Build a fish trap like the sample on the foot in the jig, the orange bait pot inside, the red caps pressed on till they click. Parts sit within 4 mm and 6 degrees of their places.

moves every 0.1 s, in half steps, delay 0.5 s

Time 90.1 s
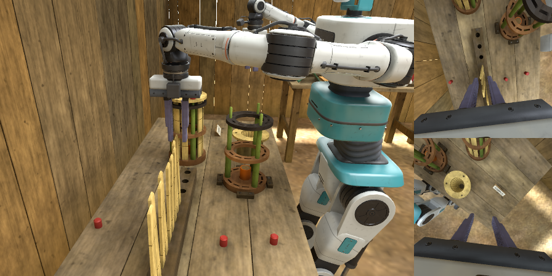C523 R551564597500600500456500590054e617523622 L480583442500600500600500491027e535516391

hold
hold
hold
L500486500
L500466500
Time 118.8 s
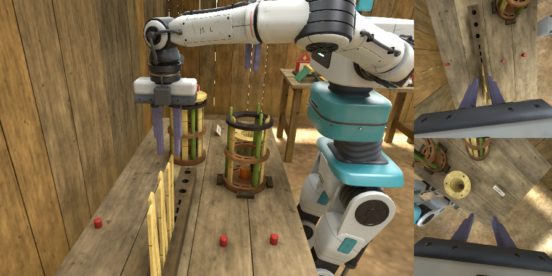C523 R551564597500600500456500590054e617523622 L477581411501600501600500491028e545502380

L501500502500500500472
hold
hold
hold
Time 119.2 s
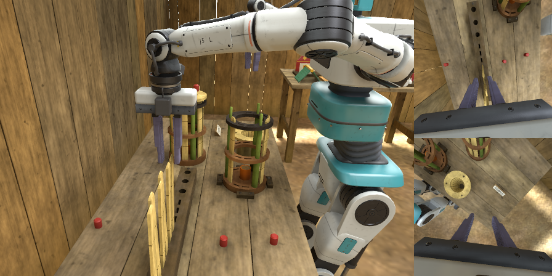C523 R551564597500600500456500590054e617523622 L477583411500600501600500491028e545504380

hold
hold
hold
hold
L500484500
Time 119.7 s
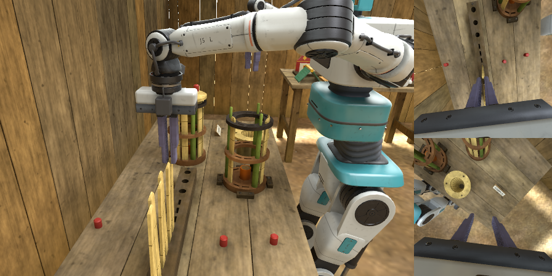C523 R551564597500600500456500590054e617523622 L478583411500600501600500491005e545504380

L500464500e504480505
L500438500e506470508
L502416503e507466509
L513406517500494500500e512460509
L528408534500490500500
L542414548499488498500
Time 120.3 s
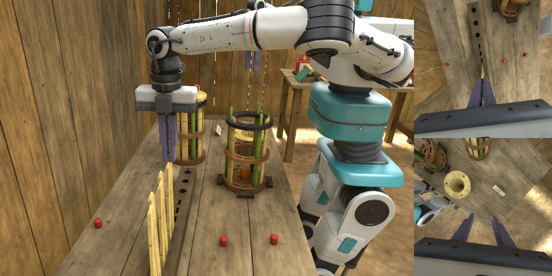C523 R551564597500600500456500590054e617523622 L478578411500600501600500491005e545502380

L550420555499488498500
L554424560500488500500e520458510
L556428563502488499500e519456515
L557428564502488499500e517458519
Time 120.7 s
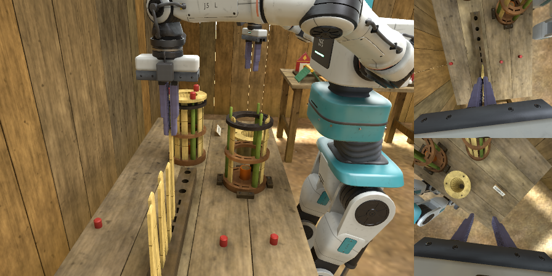C523 R551564597500600500456500590054e617523622 L481560415500600501600500495005e548493381

L555430564502488499500e516460523
L556430563502488499500e515460526
L557430564500488497500e516460531
L559432566500488500500e517458535
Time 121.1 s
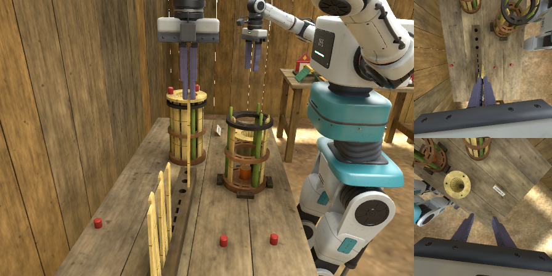C523 R551564597500600500456500590054e617523622 L494541429500600500600500506005e553484383

L560438568500488500500e518460537
L563448572502488499500e517464538
L567460577502488499500e516466541
L570474580502488499500e517468542
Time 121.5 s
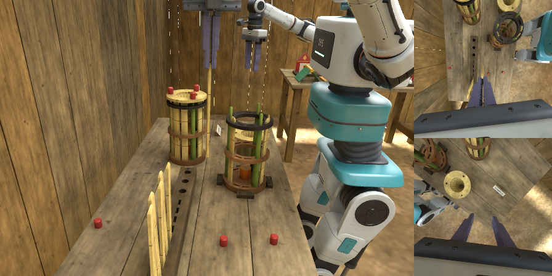C523 R551564597500600500456500590054e617523622 L506526443500600500599500515005e556475389

L571486582502488499500e517470542
L574496582500488500500e517472545
L574500582500488500500e507480545
L574500582502488499500e498490547
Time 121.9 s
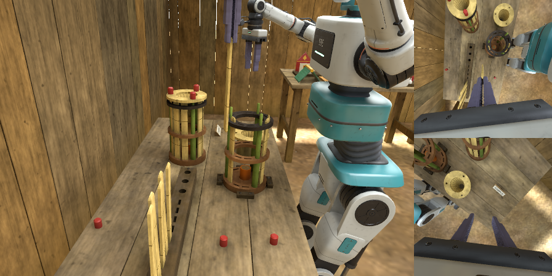C523 R551564597500600500456500590054e617523622 L520515459500600500597500524005e561467397

L572500583503488498500e489496549
L568504579502488499500e485502552
L562508571502488499500e486502551
L542516548
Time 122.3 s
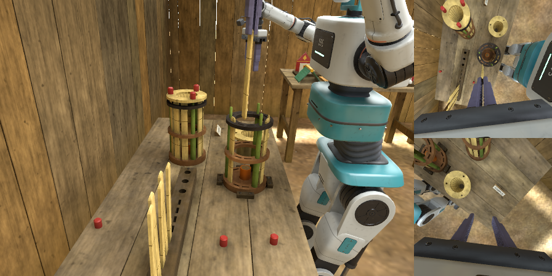C523 R551564597500600500456500590054e617523622 L536514477499600500594501533005e564461407

L521522524
L506516508
hold
hold
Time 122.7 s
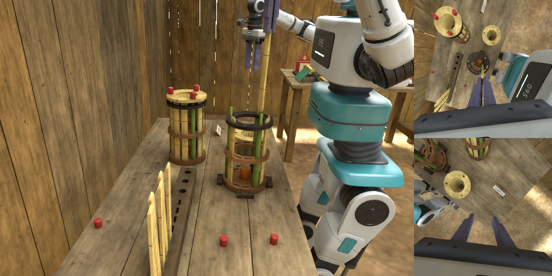C523 R551564597500600500456500590054e617523622 L550516493500600501591500541005e562460419

L500500500
hold
hold
hold
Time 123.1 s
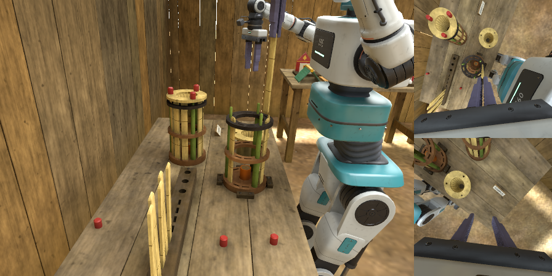C523 R551564597500600500456500590054e617523622 L552518495500600501591499541005e561461421

L499510498
L498520497
L498526497
L499530498500498500500
L500548500e492506496
L500568500e488510497
L500584500e480514500
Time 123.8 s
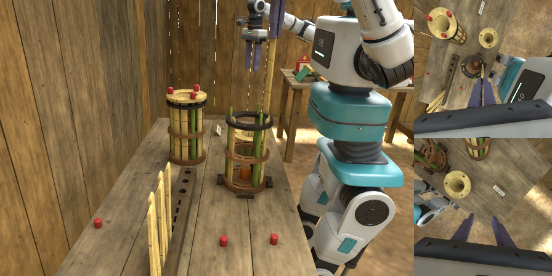C523 R551564597500600500456500590054e617523622 L551521495500600501591500541005e560461420

L500592500e477518503
L500586500e479516506
L502572499e482514509
L501560502e485512509
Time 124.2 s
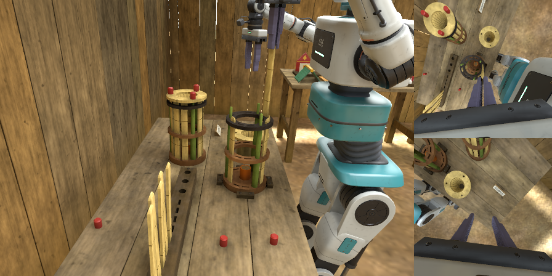C523 R551564597500600500456500590054e617523622 L551533495500600501591500542005e558463419

L500558500e486514511
L500570500e482518516
L500586500e480520523
L500590500e478522527
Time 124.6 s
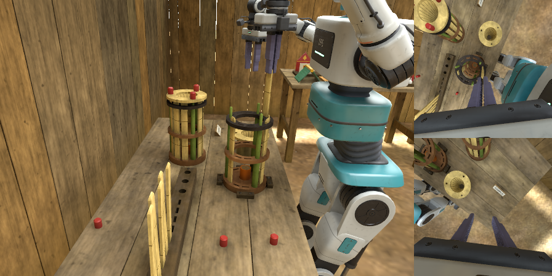C523 R551564597500600500456500590054e617523622 L551551495500600501591500542005e554466421

L500586500e479522529
L500566500e484520525
L500546500e489514519
L500534500e493510513
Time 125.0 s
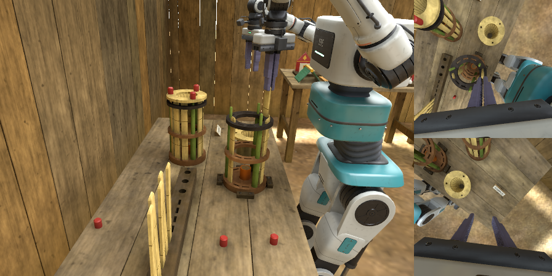C523 R551564597500600500456500590054e617523622 L551568495500600501591499542005e550470424

L502526499e494508512
L500514500e496504505
Le500502503
hold
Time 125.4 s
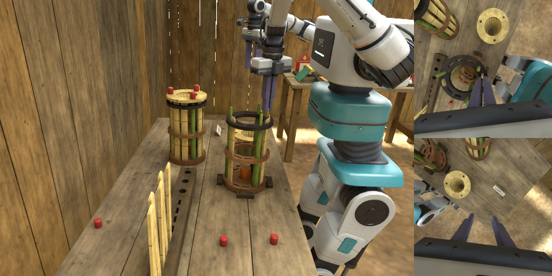C523 R551564597500600500456500590054e617523622 L551580495500600501591499542005e546474430

hold
L500502500500500500511
hold
hold
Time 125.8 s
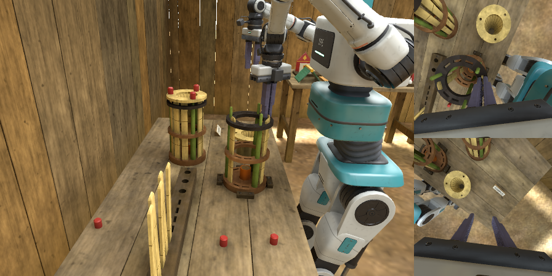C523 R551564597500600500456500590054e617523622 L551584495500600501591500542005e545475431

hold
hold
hold
L499500498
L499486498
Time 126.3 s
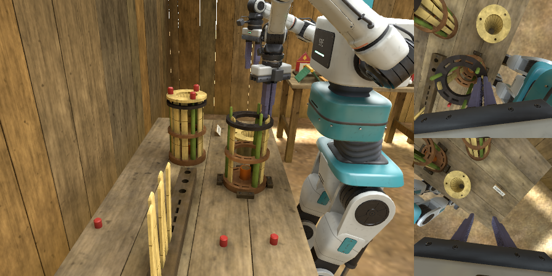C523 R551564597500600500456500590054e617523622 L551584495500600501591500542005e545475431

L499470498
L492456493500502500500
L479452483500506500512
L454464460500508500500e500500442
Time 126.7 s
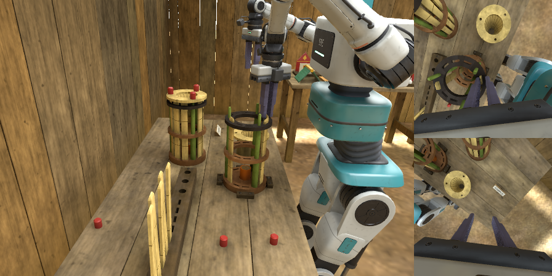C523 R551564597500600500456500590054e617523622 L551583495500600501591500542016e545475431

L431480440500512500500e495510425
L419492428500514500500e492522421
L415498426499512498500e493528425
L414500425497512500500e496528432
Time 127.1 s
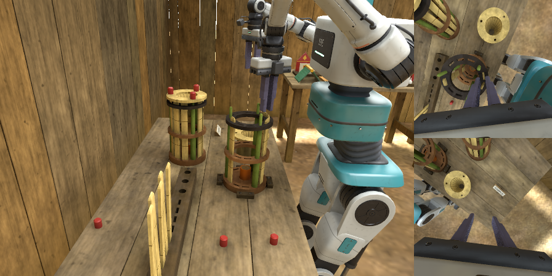C523 R551564597500600500456500590054e617523622 L549575493500600501592500540016e546474425

L414500425498514501500e498528438
L417500425498514501500e500528444
L415500426498514501500e502528453
L417500428498514501500e501528459
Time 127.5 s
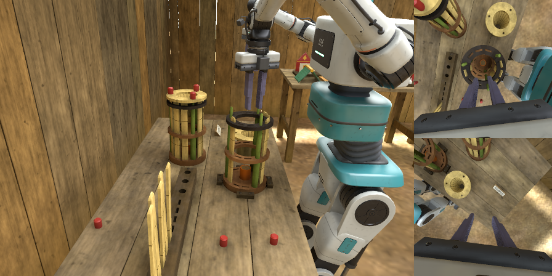C523 R551564597500600500456500590054e617523622 L533572479501600502595499531028e545478409

L415500426498514501500e499528466
L416500424498512501500e499524473
L419500421500512503500e500524474
L426500418500514503500e502522476
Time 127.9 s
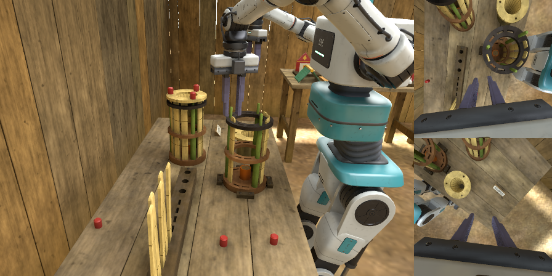C523 R551564597500600500456500590054e617523622 L512572460501600501598499520028e545485396

L434500412498514501500e503522475
L444500404498514501500e506522472
L452500398498514501500e510520470
L461500394498514501500e514516469
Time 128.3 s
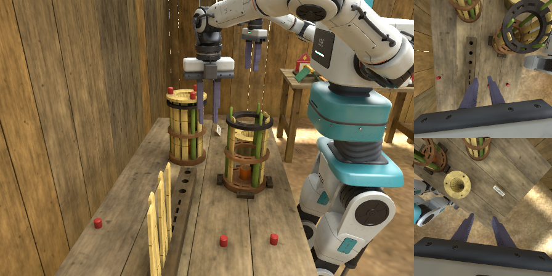C523 R551564597500600500456500590054e617523622 L494572443501600501599499510028e544491389

L466500394500514503500
L473506402498512501500
L475512416498510501500e503534478
L484528449
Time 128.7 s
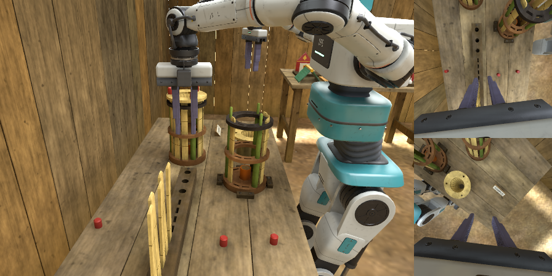C523 R551564597500600500456500590054e617523622 L483572422501600501600499500028e546496383

L494542479
L498542497
L500534500
L498518501500500500500
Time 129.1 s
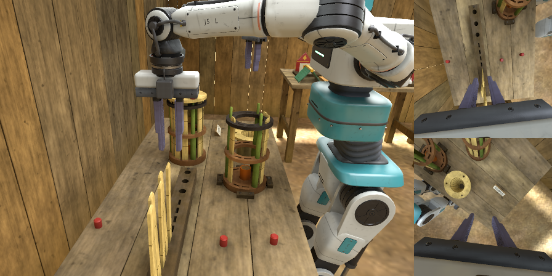C523 R551564597500600500456500590054e617523622 L477574402500600501600500492028e548501377

L500506500
hold
L501500502500500500472
hold
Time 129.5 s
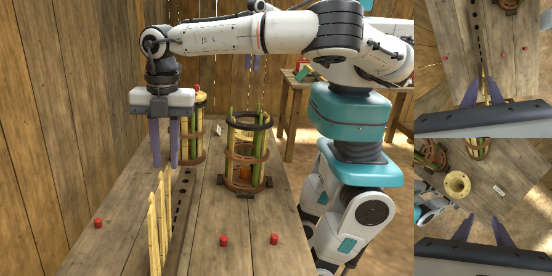C523 R551564597500600500456500590054e617523622 L477582401500600500600500492028e547506376

hold
hold
hold
hold
hold
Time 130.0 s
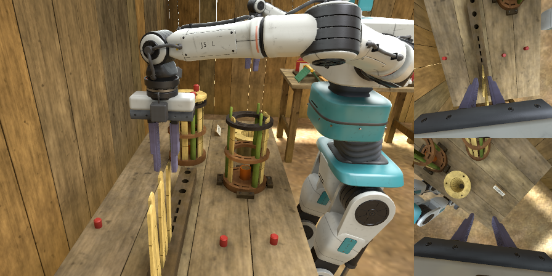C523 R551564597500600500456500590054e617523622 L477583401500600500600500491028e547506376

hold
L500486500
L500468500
L500440500
L501420504500502500500e505466509
L507416522500506500500e504460515
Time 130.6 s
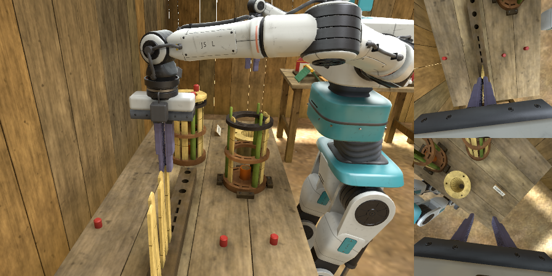C523 R551564597500600500456500590054e617523622 L477583401500600500600500491005e547506376

L514424545500510500500e502466516
L521436567500512500500e497470520
L526444583500512500500e496470524
L528452592500512500500e493468531
